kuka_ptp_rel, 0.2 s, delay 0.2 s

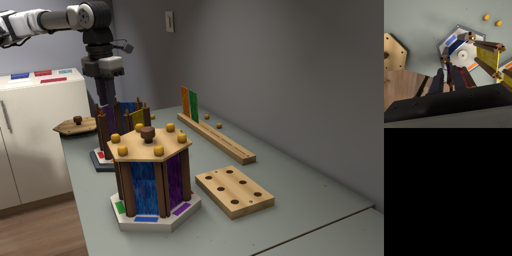R joints -84 96 80 134 79 93 90, 567 100 150, 0 1 -100, 64 -77 0, 22. Torso joints 624. Base. Camera 551 -798 388, 25 90 -35, 96 -29 -5

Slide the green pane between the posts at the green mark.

PTP_REL {A1 1.82, A2 1.89, A3 -0.16, A4 -7.51, A5 -0.90, A6 1.20, A7 -2.66}
